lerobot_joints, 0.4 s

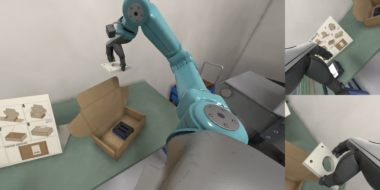R joints 110 73 -51 121 75 -109 51, 439 -382 1188, 12 -8 -99, 96 -26 14, 69, tips 15 6 125, 21 89 126, 4 90 125. L joints 98 73 -55 135 92 -79 25, 409 232 1093, 10 4 -99, -79 61 -6, 96, tips 15 13 122, 21 -104 125, 4 -106 125. Torso joints 250. Base. Head -60 36. Camera 135 -76 1320, 41 -71 -58, -87 -50 0
{"right_j1.pos": 109.7, "right_j2.pos": 73.4, "right_j3.pos": -50.7, "right_j4.pos": 121.1, "right_j5.pos": 75.4, "right_j6.pos": -108.8, "right_j7.pos": 50.7, "right_grip.pos": 71, "right_thumb_x.pos": 14.7, "right_thumb_y.pos": 5.8, "right_thumb_z.pos": 124.7, "right_index_x.pos": 20.9, "right_index_y.pos": 89.0, "right_index_z.pos": 125.5, "right_middle_x.pos": 4.1, "right_middle_y.pos": 89.6, "right_middle_z.pos": 125.0, "left_j1.pos": 98.3, "left_j2.pos": 72.9, "left_j3.pos": -54.7, "left_j4.pos": 134.8, "left_j5.pos": 92.2, "left_j6.pos": -79.4, "left_j7.pos": 24.8, "left_grip.pos": 100, "left_thumb_x.pos": 15.1, "left_thumb_y.pos": 12.9, "left_thumb_z.pos": 122.5, "left_index_x.pos": 20.9, "left_index_y.pos": -104.1, "left_index_z.pos": 124.8, "left_middle_x.pos": 4.3, "left_middle_y.pos": -106.1, "left_middle_z.pos": 125.3, "t1.pos": 249.7, "forward.pos": 0.0, "left.pos": 0.0, "turn_left.pos": 0.0, "pan.pos": -60.1, "tilt.pos": 35.5}

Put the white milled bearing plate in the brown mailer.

{"right_j1.pos": 109.7, "right_j2.pos": 73.2, "right_j3.pos": -50.8, "right_j4.pos": 121.1, "right_j5.pos": 75.4, "right_j6.pos": -108.9, "right_j7.pos": 50.8, "right_grip.pos": 56, "right_thumb_x.pos": 16.9, "right_thumb_y.pos": 44.9, "right_thumb_z.pos": 117.7, "right_index_x.pos": 19.9, "right_index_y.pos": 61.3, "right_index_z.pos": 122.5, "right_middle_x.pos": 4.2, "right_middle_y.pos": 74.9, "right_middle_z.pos": 122.9, "left_j1.pos": 98.2, "left_j2.pos": 73.0, "left_j3.pos": -54.7, "left_j4.pos": 134.8, "left_j5.pos": 92.2, "left_j6.pos": -79.3, "left_j7.pos": 24.6, "left_grip.pos": 100, "left_thumb_x.pos": 15.0, "left_thumb_y.pos": 13.2, "left_thumb_z.pos": 123.0, "left_index_x.pos": 21.0, "left_index_y.pos": -105.7, "left_index_z.pos": 123.9, "left_middle_x.pos": 4.4, "left_middle_y.pos": -106.0, "left_middle_z.pos": 125.3, "t1.pos": 249.8, "forward.pos": -40.2, "left.pos": -113.9, "turn_left.pos": -0.6, "pan.pos": -60.1, "tilt.pos": 35.5}
